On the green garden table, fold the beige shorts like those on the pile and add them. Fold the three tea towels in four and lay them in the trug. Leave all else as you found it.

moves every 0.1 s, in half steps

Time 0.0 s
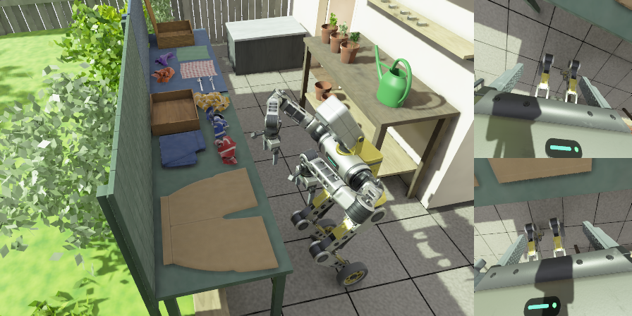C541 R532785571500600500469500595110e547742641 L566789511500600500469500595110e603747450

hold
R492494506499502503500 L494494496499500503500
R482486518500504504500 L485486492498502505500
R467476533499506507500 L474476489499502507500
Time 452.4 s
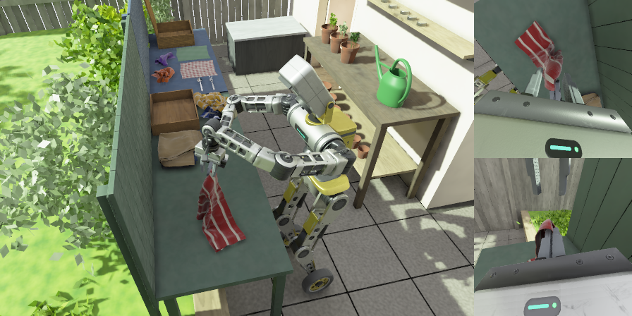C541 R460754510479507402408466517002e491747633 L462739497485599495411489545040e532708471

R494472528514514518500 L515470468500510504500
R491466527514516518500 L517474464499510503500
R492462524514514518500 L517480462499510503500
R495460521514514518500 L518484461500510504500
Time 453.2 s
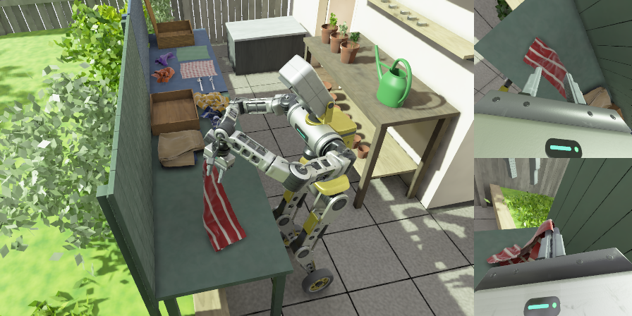C541 R458739519457520412422442525002e493750635 L469732482476597497423483562045e542708455

R494464505515512503500 L518504466498524510500
R494460505515512503500 L520506465497524511500
R494460505514512506500 L521510467496524509500
R492460506514512506500 L523510466496524509500
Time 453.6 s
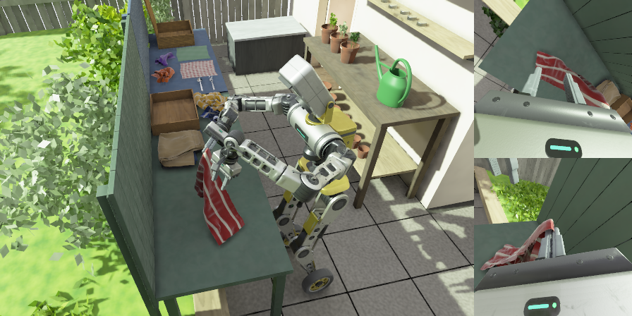C541 R456731520448528419427437525002e490743631 L473734474468595499437479575045e550711446

R491460505515512503500 L521510467498524510500
R491458505515512503500 L522512468498524510500
R493458504513510504500 L521514471497524511500
R493460504513510504500 L521516476496524509500
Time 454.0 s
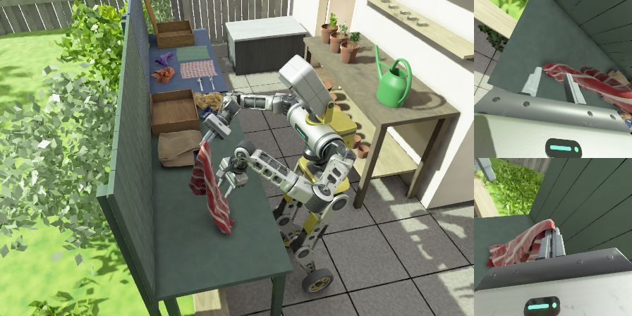C541 R455722521441535427430432523002e487734626 L478736467461592504453477585045e559716438

R493460504514512506500 L519514481497524508500
R490460503516512505500 L518516486498524510500
R492462502515512503500 L516516492497524511500
R495464503513512504500 L514518497497524511500
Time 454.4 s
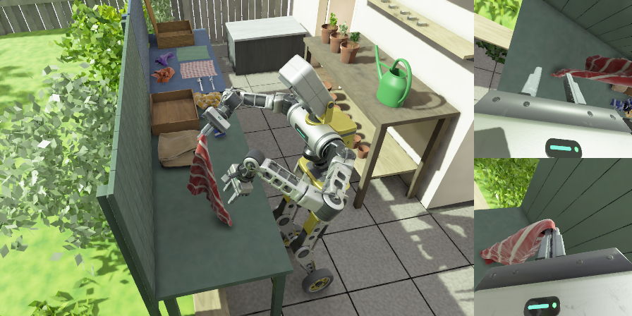C541 R453714522434541437435427521002e486726620 L482740464456589509471476593045e567720433

R495464503513512503500 L513518503497524511500
R494466501512510501500 L513520507495522512500
R494466501511508499500 L512522510496522513500
R494468501511508499500 L512524510496522513500
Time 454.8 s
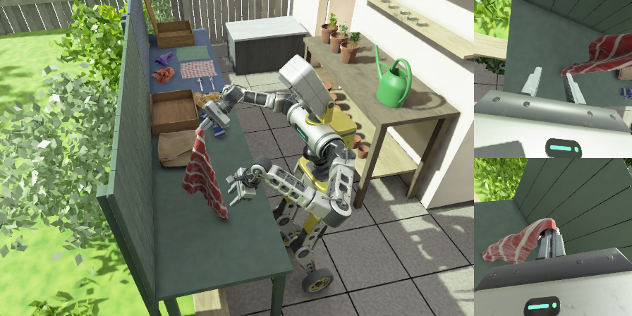C541 R451706522429546446436425519002e486718614 L485744465450585514490478597045e573725430

R496468500509510500500 L510528511496522513500
R496468500509510500500 L511530512496522513500
R496468500511510499500 L511532517496522513500
R496470500511508499500 L512534519495522512500e530512493
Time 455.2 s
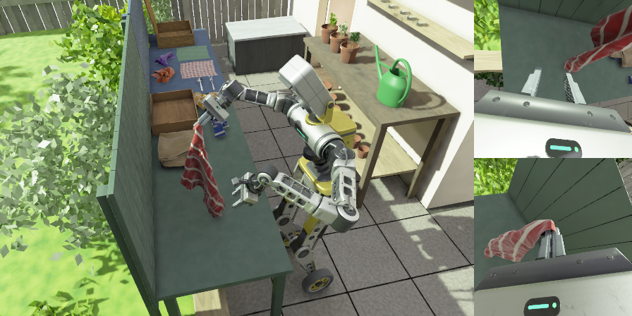C541 R450699522426550455437424518002e487710608 L487750468444580520508481598045e580729428

R496470497511508499500 L511538521495522512500
R496470500509510500500 L510538524496522513500
R496474497509510500500 L509540527496522513500
R496474497509508500500 L509538527495520512500
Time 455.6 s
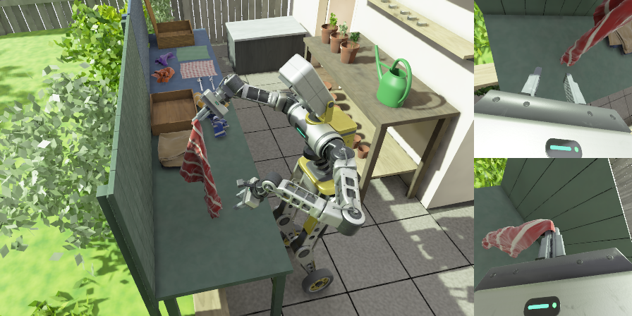C541 R450693522424554464438424517002e489703602 L489759473440575527526486596045e585732427

R495474498509508500500 L507538528495520512500
R495476498509508500500 L506536529497518511500
R499482498508506498500 L507532528497516511500
R499486498506504499500 L505524522497512508500
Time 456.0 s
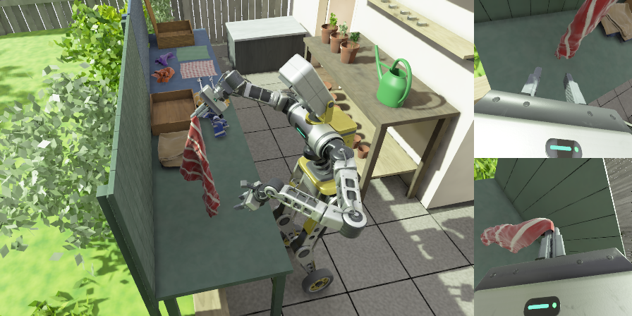C541 R449688521423557471438423515002e492698597 L491766479438571533540492591045e588736427

R498492501 L503516514
R499496498 L501508506500504500500
L501502502500502500500
hold
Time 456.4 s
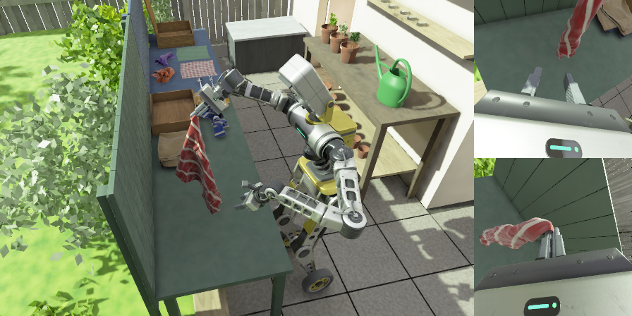C541 R449687521423558473438423515002e492697596 L491769481438571535543494590045e588736427

hold
hold
hold
hold
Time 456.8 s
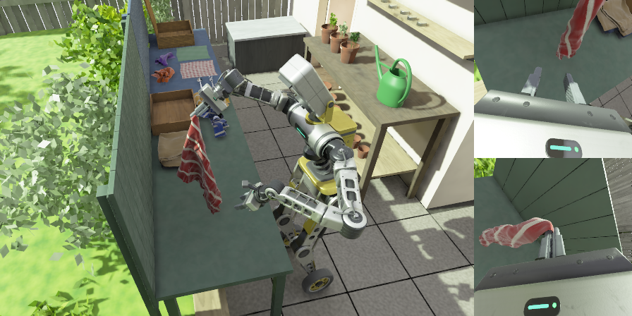C541 R449687521423557473438423515002e492697596 L491768481438570535543494590045e588736427

hold
hold
hold
hold
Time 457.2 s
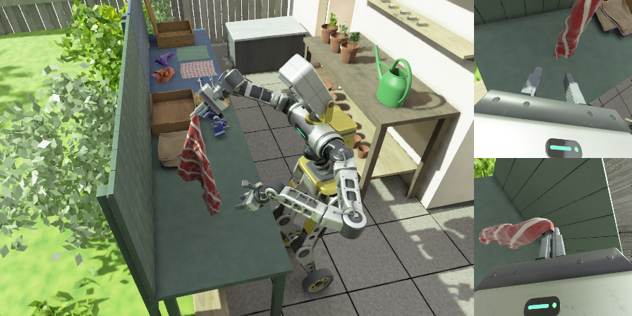C541 R449687521423557473438423515002e492697596 L491768481438570534543494590045e588736427

hold
hold
hold
hold
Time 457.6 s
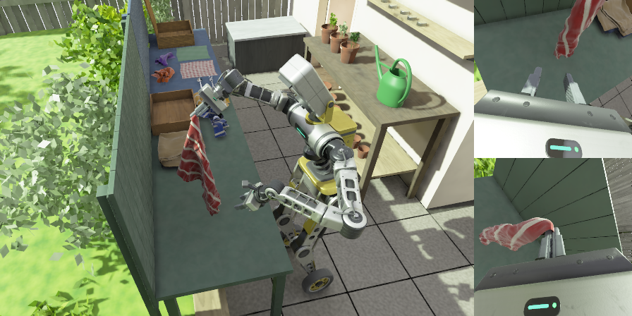C541 R449687521423557473438423515002e492697596 L491768481438570534543494590045e588736427

hold
hold
hold
hold
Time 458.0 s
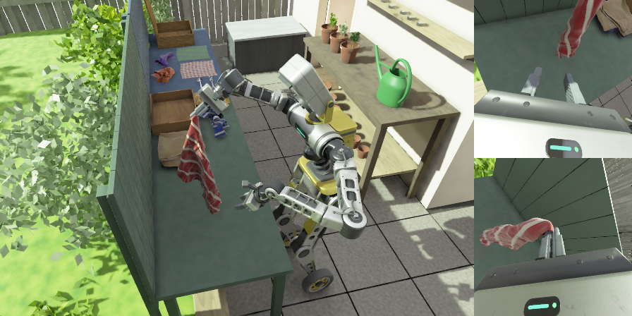C541 R449687521423557473438423515002e492697596 L491768481438570535543494590045e588736427

hold
hold
hold
hold
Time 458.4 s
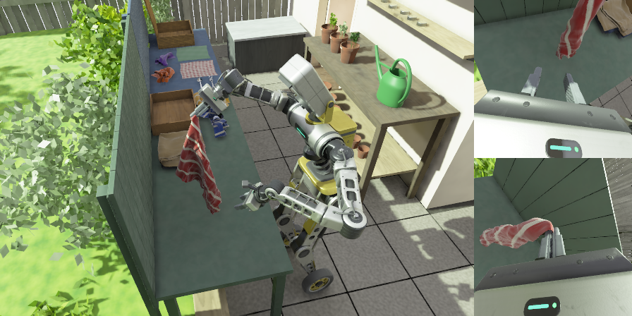C541 R449687521423557473438423515002e492697596 L491768481438570535543494590045e588736427

hold
hold
hold
hold
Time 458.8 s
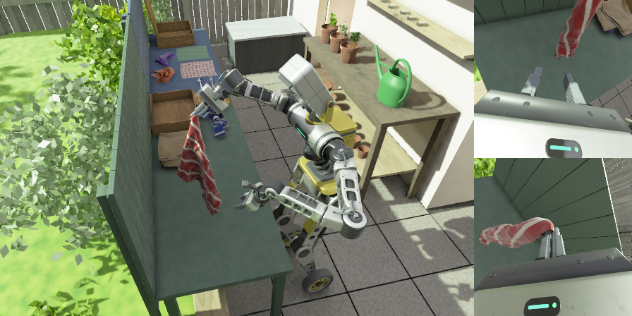C541 R449687521423557473438423515002e492697596 L491768481438570535543494590045e588736427

hold
hold
hold
hold
hold
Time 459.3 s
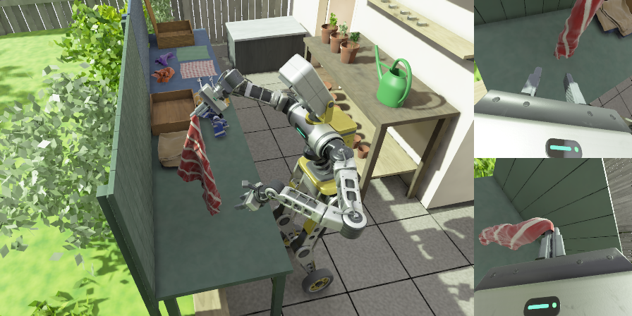C541 R449687521423557473438423515002e492697596 L491768481438570535543494590045e588736427

hold
hold
hold
hold
